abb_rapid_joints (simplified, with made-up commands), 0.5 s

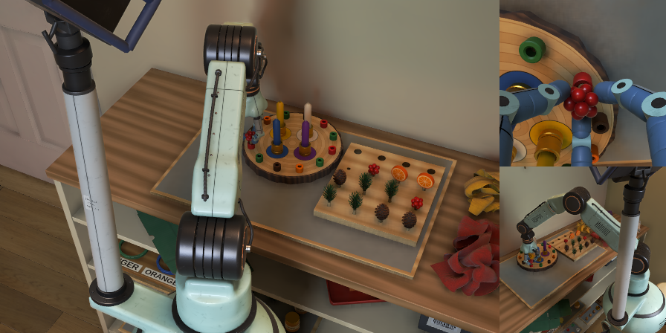R joints -21 44 81 -3 48 -34, 539 213 82, 1 0 -100, 54 84 0, 23, tips 0 -20 146, 16 10 146, -16 8 146. Torso joints 296. Base. Camera -690 -456 1258, 64 35 -68, 45 -89 -4
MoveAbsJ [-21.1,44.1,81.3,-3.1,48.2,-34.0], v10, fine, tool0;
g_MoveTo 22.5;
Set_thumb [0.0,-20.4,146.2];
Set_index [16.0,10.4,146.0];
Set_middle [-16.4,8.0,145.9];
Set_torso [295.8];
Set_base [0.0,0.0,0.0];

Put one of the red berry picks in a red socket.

MoveAbsJ [-21.1,44.3,81.3,-3.1,48.1,-34.0], v10, fine, tool0;
g_MoveTo 7.4;
Set_thumb [0.0,-15.4,144.2];
Set_index [11.1,5.5,144.1];
Set_middle [-11.6,6.0,143.7];
